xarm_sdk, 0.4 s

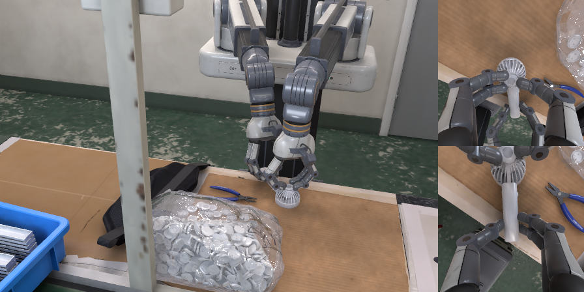R 607 33 24, 29 20 -94, 62 -79 2, 19, tips 0 -18 145, 12 18 146, -12 18 146. L 684 92 41, 0 -1 -100, 50 -87 1, 11, tips 0 17 130, 12 -11 131, -12 -13 131. Camera 1575 139 624, -85 -21 -48, -25 97 2
right.set_servo_cartesian([607.3, 32.9, 24.0, 178.6, -20.4, 38.5])
right.set_gripper_position(126)
right.move_thumb(0.0, -18.0, 144.6)
right.move_index(11.5, 17.8, 146.3)
right.move_middle(-11.5, 18.0, 146.3)
left.set_servo_cartesian([683.5, 92.3, 40.5, 179.7, 0.3, 29.9])
left.set_gripper_position(76)
left.move_thumb(0.0, 16.6, 130.0)
left.move_index(11.5, -11.0, 130.7)
left.move_middle(-11.5, -12.6, 131.1)

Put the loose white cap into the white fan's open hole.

right.set_servo_cartesian([607.3, 33.0, 24.2, 178.5, -20.4, 38.5])
right.set_gripper_position(27)
right.move_thumb(0.0, 2.2, 135.6)
right.move_index(11.5, 0.8, 139.9)
right.move_middle(-11.5, 0.9, 140.0)
left.set_servo_cartesian([683.2, 92.5, 38.1, 179.7, 0.3, 29.9])
left.set_gripper_position(55)
left.move_thumb(0.0, 15.6, 129.9)
left.move_index(11.5, -9.9, 130.8)
left.move_middle(-11.5, -11.6, 130.9)
